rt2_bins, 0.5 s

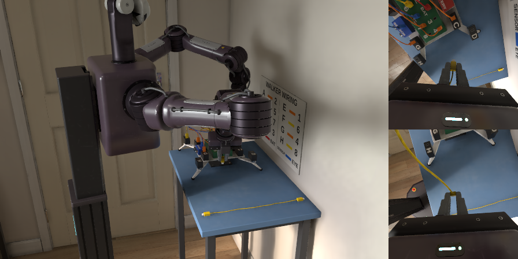R 363 -86 180, 15 42 -89, 94 -35 0, 12. L 504 78 212, -8 -9 -99, 76 -65 0, 12. Base. Camera -170 -1166 789, 34 86 -38, 93 -37 -2

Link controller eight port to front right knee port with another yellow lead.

0 120 222 138 136 124 148 255 105 167 124 95 154 185 255 128 128 128
